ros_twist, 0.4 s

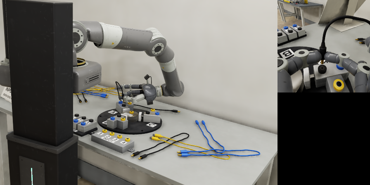R 521 -14 97, -53 82 -19, 84 54 0, 5, tips 0 -17 158, 30 94 177, 0 11 161, -30 93 177. Base. Camera -954 -729 636, 88 37 -30, 41 -91 6

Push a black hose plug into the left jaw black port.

twist: {linear: {x: 0.004, y: -0.004, z: -0.008}, angular: {x: 0.20, y: 0.14, z: 0.02}}
gripper: {position: 0.000}
thumb: {thumb_x: 0.000, thumb_y: -0.008, thumb_z: 0.005}
index: {index_x: 0.000, index_y: 0.002, index_z: -0.003}
middle: {middle_x: 0.000, middle_y: 0.010, middle_z: 0.008}
ring: {ring_x: 0.000, ring_y: 0.005, ring_z: -0.003}
cmd_vel: {linear: {x: 0.000, y: 0.000}, angular: {z: 0.000}}
